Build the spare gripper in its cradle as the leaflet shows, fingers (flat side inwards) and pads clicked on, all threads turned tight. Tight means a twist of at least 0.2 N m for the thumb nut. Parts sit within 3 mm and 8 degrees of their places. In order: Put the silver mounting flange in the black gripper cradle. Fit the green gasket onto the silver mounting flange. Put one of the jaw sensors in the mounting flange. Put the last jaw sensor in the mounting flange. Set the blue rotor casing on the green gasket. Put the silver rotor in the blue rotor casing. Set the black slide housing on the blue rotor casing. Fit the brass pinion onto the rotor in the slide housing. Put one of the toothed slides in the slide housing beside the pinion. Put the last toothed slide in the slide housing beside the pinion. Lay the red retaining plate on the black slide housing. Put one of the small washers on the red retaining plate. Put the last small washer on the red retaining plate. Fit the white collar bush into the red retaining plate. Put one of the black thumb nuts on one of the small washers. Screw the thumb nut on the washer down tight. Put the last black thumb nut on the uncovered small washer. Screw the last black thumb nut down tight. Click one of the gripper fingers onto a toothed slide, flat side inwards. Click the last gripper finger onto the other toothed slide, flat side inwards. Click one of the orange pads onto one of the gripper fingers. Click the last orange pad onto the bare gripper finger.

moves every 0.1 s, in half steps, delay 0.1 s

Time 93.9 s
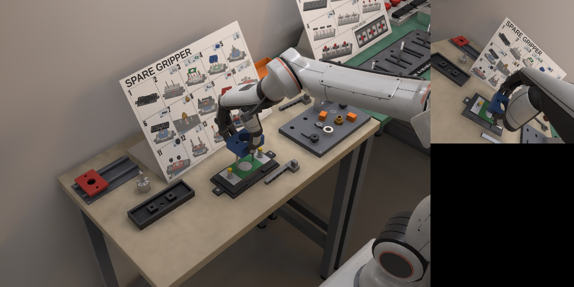C542 R507702480502600502433500574052t521529676i534603678m509603678r486561579l469559572e612632394

R502504500502498500500
R502504500
R502502500500500500500
R500502500m500487496
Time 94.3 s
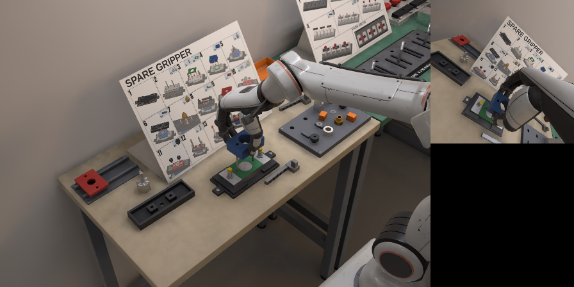C542 R507703480502600503432499573052t521529676i534603678m509603678r486561579l469559572e612632394

R500506500
R502508500
R502508500
R502508500
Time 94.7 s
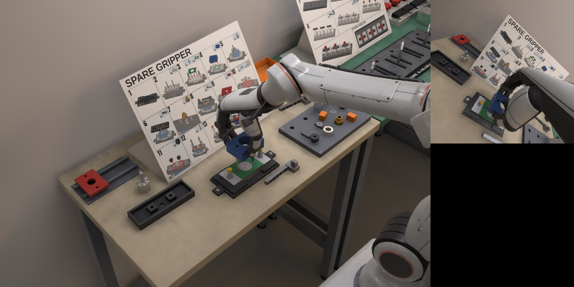C542 R507705480502600503432499574052t521529676i534603678m509603678r486561579l469559572e612632394

R500508500
R502508500
R502508500
R502508500
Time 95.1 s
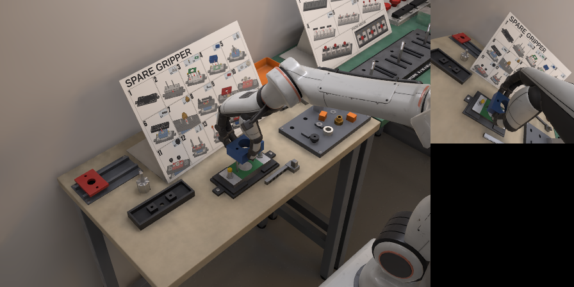C542 R507708480502600503432499574052t521529676i534603678m509603678r486561579l469559572e612632394

R500508500
R500508500
R502508500
R502508500
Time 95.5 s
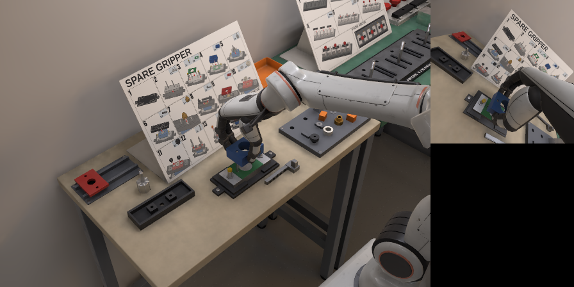C542 R506709480502600503432499574052t521529676i534603678m509603678r486561579l469559572e612632394

R502508500
R502508500
R502508500
R500508500
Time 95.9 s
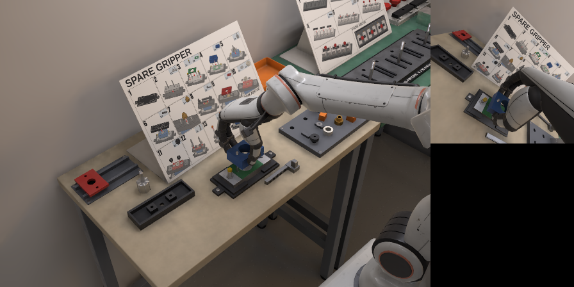C542 R507712480502600503432499574052t521529676i534603678m509603678r486561579l469559572e611632395

R500510500
R502510500
R502508500
R502506500
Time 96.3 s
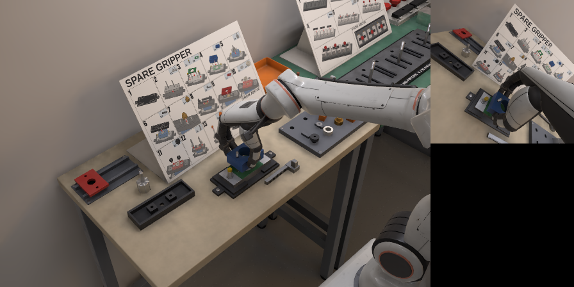C542 R507715480502600503432499574052t521529676i534603678m509603678r486561579l469559572e611631395

R502508500
R502508500
R502508500
R500508500t503525495
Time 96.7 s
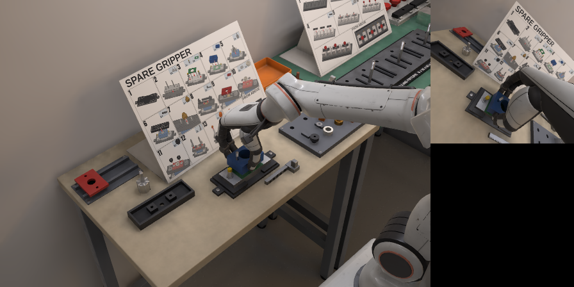C542 R507717480502600503432499574052t521529676i534603678m509603678r486561579l469559572e611631395

R500508500
R502508500
R502506500
R502504500
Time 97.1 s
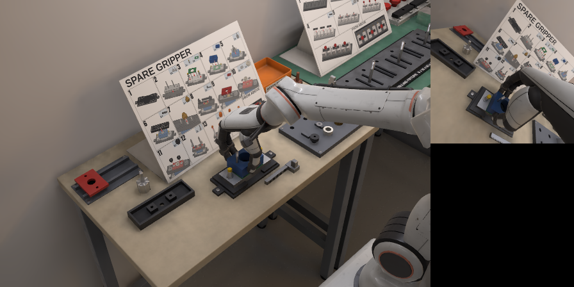C542 R507719480502600503432499574052t522529677i534602678m509602678r486561579l469559572e610631396

R500502500
hold
R502502500
hold
hold
R500498500
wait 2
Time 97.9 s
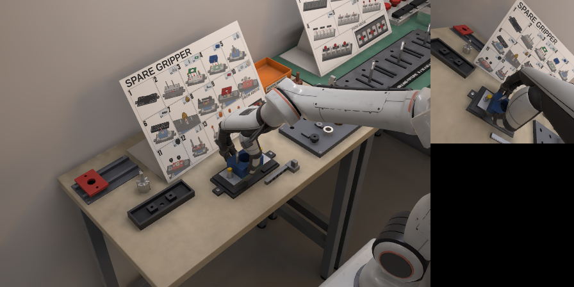C542 R506720480502600503432499574052t522529677i534602678m509602678r486561579l469559572e610631396

R502498500
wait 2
R500498500t501526495i499487498
hold
Rt501518496i499491498m499491497
R502500500t500505499i500497499m500497499
Rt500499500i500501500m500501500r501500500l499500500
Rt500499500i500502500
Rt500499500i500502500m500502500
Rt500498500i500502500m500502500r499500500l501500500
Rt500495500i500506500m500507500r499499502l501500502
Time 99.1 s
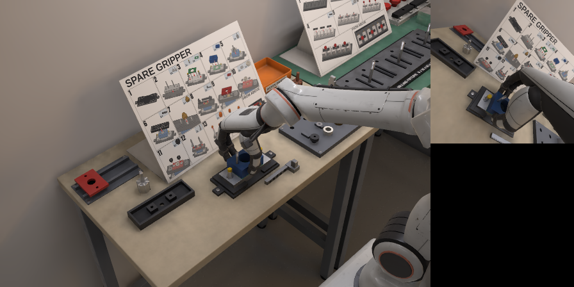C542 R506720480502600503432499574057t522526677i534605678m509604678r487561579l468559572e610631396

Rt500494500r499499505l502497507
Rt500497500r500498505l501498505
Rr500498509l501498507
Ri500501500r500499505l501499506
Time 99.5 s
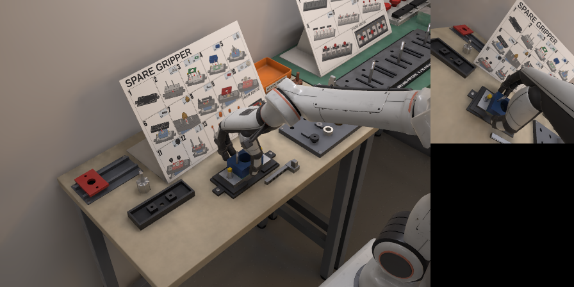C542 R506720480502600503432499574068t521521677i534610678m509611678r486559585l469557577e610631396

Rr500500505l501499506
R500498500r500500503l500500503
R502496500r500500503l500500502
R502490500r500499502
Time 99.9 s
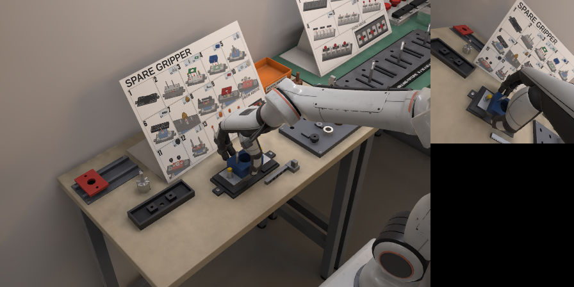C542 R506720480502600503432499574068t521522677i534611678m509611678r486558591l469556584e610631396

R502474500r500499502
R502458500l501500500
R502444500
R502438500
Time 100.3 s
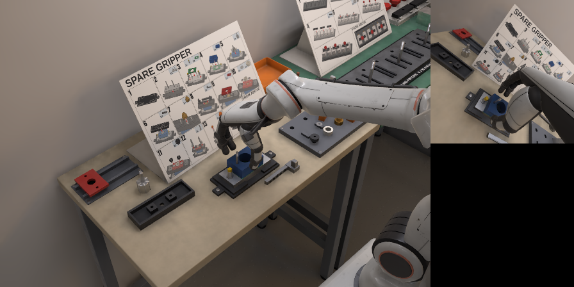C542 R507715480502600503432499574068t521522677i534611678m509611678r486557593l469556585e611631395

R500442500
R500456500
R500476500
hold
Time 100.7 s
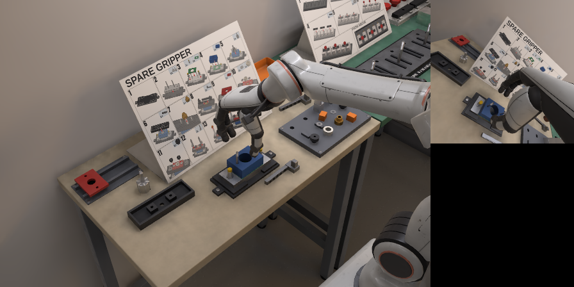C542 R507703480502600503432499574068t521522677i534611678m509611678r486557594l470556585e612632394

hold
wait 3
Rt500499500i499503501m500498499
Rt500490501i497513502m498483493
Rt500477502i494523502m498459467
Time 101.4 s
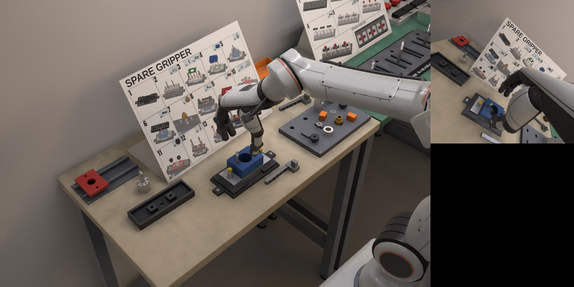C542 R507702480502600503432499574069t521521677i533613679m509610677r486557594l470556585e612632394

Rt500468499i490530498m500455441
Ri492520497m501471445
Rt500485496i494513496m502491464
Rt500493498m501497488
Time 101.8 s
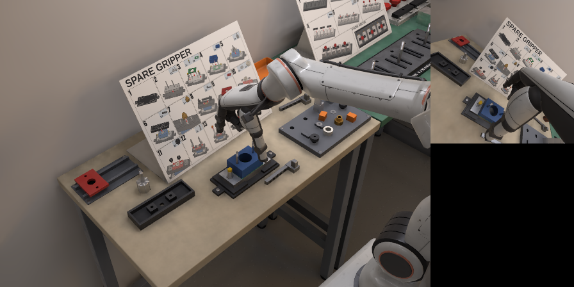C542 R507702480502600503432499574092t521489677i523644678m508562616r486557594l470556585e612632394

Ri499503499m500500493
hold
hold
Rt500503501
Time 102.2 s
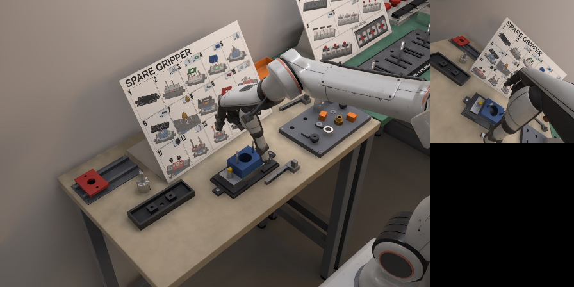C542 R507702480502600503432499574100t521484675i522649676m509561606r486557594l470556585e612632394

R496498497500502500500t500512502i499494502
R489498494500504502500t500517502i499489502
R480496490500508502500i500489501
R473494484500510500500t500510500i500489500
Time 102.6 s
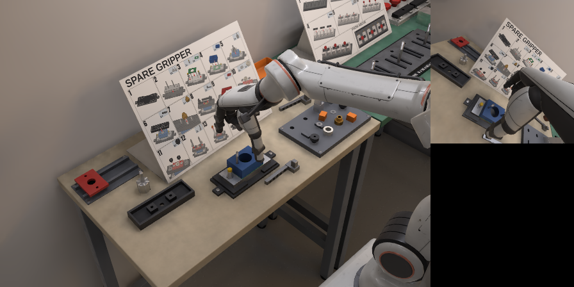C542 R505702479501600503434499575081t521498677i521639678m509562606r486557594l470556585e612632394

R465492481500512500500t500509499i500490499
R459492480500514502500t500510499i500488500
R455492479500514502500t500511500i500488500
R453492480498514500500t500511500i500487500
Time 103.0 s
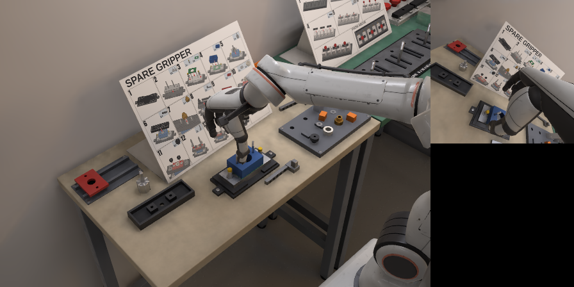C542 R497700475501600502442499582062t521510676i521625678m509562606r486557594l470556585e610631399

R453492482498514500500t500511500i500488500
R452492484500514502500t500509500i500488500
R452492486500512502500t500509500i500488500
R451494488500512502500t500509500i500488500
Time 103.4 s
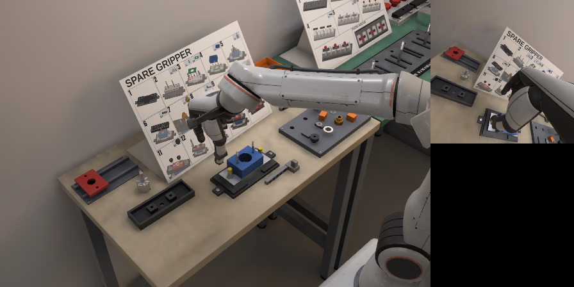C542 R486699471501600502452499587042t521523677i521610678m509562606r486557594l470556585e603629405

R453494491500512502500t500509500i500488500
R451494492498512502500t500510500i500488500
R450494494498510502500t500510500i500488500
R449494498500510500500t500511500i500490500
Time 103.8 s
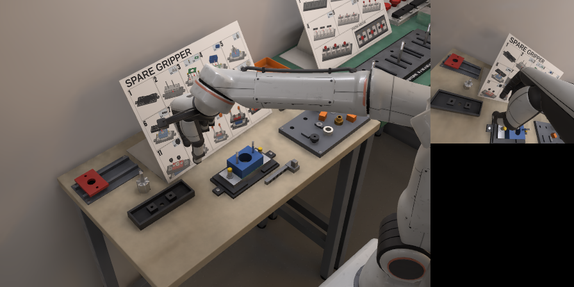C542 R475697469500600500460500592023t521534677i522595678m509561605r486557594l470556585e592629409

R451492499500510502500t500511500i500495500
R451494500500510502500t500501499i500496499
R451494502500508502500t501508498i502488497m500500497r500500497l500500498
R451494502500508502500t500502500i500499500m500501500r500500501l500499500
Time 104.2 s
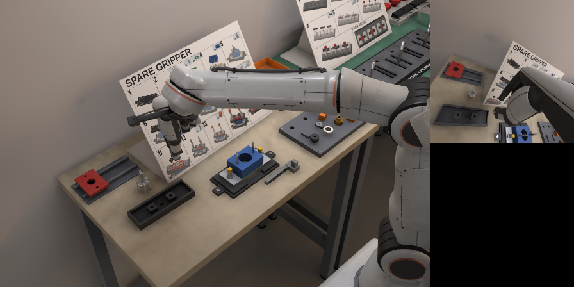C542 R464696469500600500467500594009t521543676i522587678m509561605r486557594l470556585e580630412

R453494503500508502500t501508499i501495499m500500499r500500499l500500499
R451496502500510502500t501514496i502489496m500500496r500501497l501501497
R451498502502510502500t499499500i499502500m500500501r500500501l501500501
R453504503502508502500t499494502i498508502
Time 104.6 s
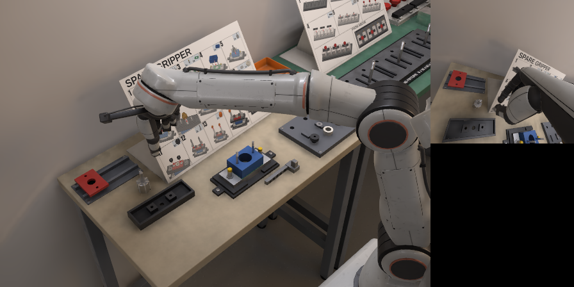C542 R454695469499600500473500596000t523552675i524579676m509562603r486557592l470556583e568633415

R459516502500506500500r500500503l500500502
R467528504500506500500
R479538502500504502500
R492540500
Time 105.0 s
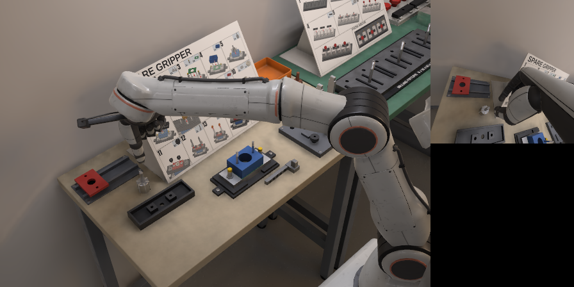C542 R443700470500600500479500598006t521546677i522586678m509562606r486557594l470556584e557637417

R500538500
R502532500
R502526500
R502520498
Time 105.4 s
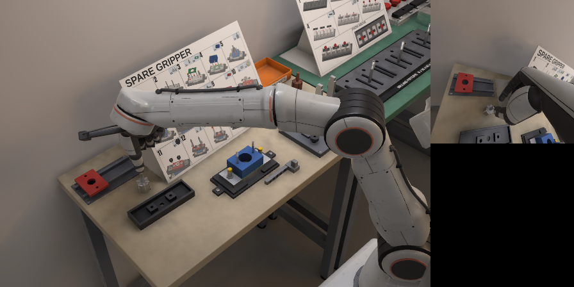C542 R442708470499600500479500598007t521546677i522586678m509562606r486557594l470556584e555638417

R502514498
R504508499
R504502501
hold
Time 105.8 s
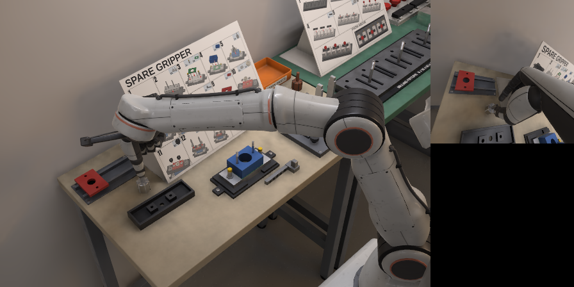C542 R442712470499600500479500598007t521546677i522586678m509562606r486557594l470556584e555638417

R502498500
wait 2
R502502498
R502510498500502500500
R502516498
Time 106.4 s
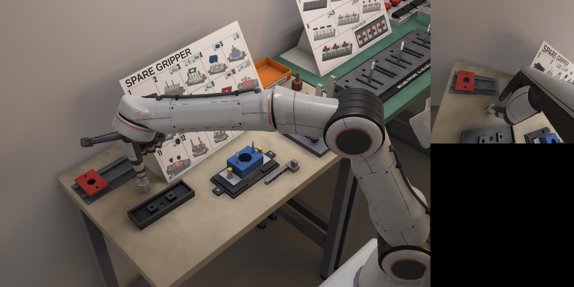C542 R442712470499600500479500598007t521546677i522586678m509562606r486557594l470556584e555638417

R502518498
R502516498
R502514498
R502512500
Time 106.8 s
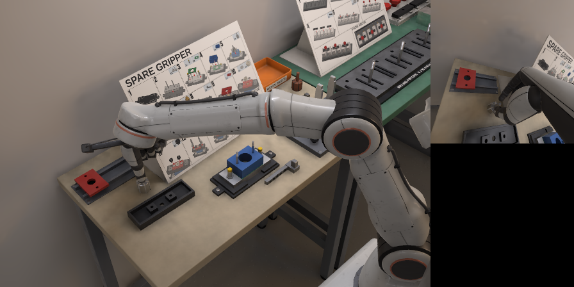C542 R442716470499600500480500598007t521546677i522586678m509562606r486557594l470556584e554638417

R502510500
R504506501
hold
hold
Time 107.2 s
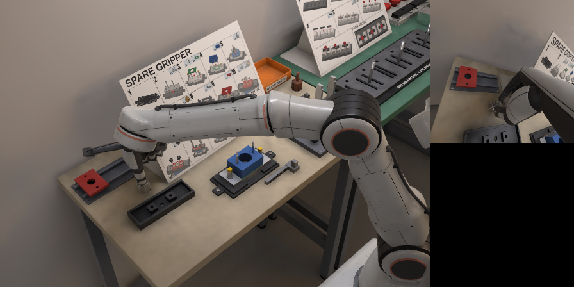C542 R442719470499600500480500598007t521546677i522586678m509562606r486557594l470556584e554638417

R502498498
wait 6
R504496501
hold
hold
hold
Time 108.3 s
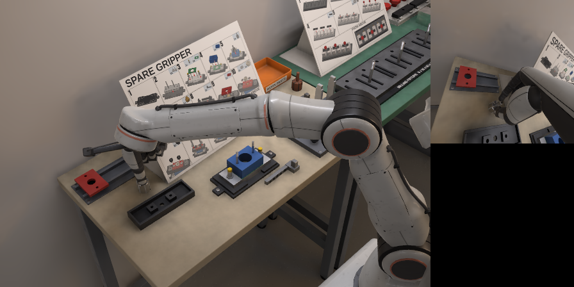C542 R442719470499600500480500598007t521546677i522586678m509562606r486557594l470556584e554638417

Rt500506500i500496501
hold
Rt500506500i501495500
Rt500505500i501493500
Rt500505500i501493500
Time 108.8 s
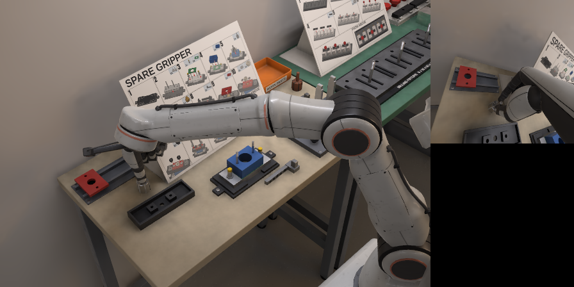C542 R442719470499600500480500598000t522552677i523582679m509562606r486557594l470556584e554638417

Rt500502499i500497499
Rt500506498i501494497m500500498r500500498l500500499
R502500498t501510496i502490495m500499495r500500496l501500496
Rt501511496i502488495r500500496
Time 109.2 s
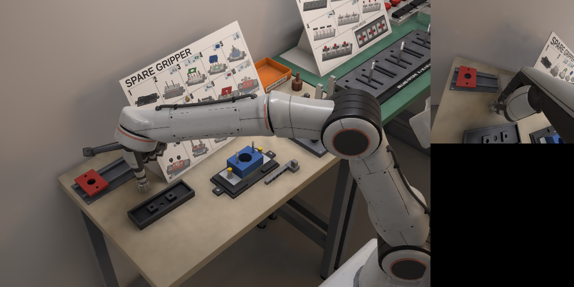C542 R442719470499600500480500598000t521553677i523580679m509562604r486557593l470556584e554638417

Rt501511496i502488496m500500495r500500496l501501496
Rt501511497m500500495r500500496l501501496
Rr500500496
Rm500500496r500501496l500501497
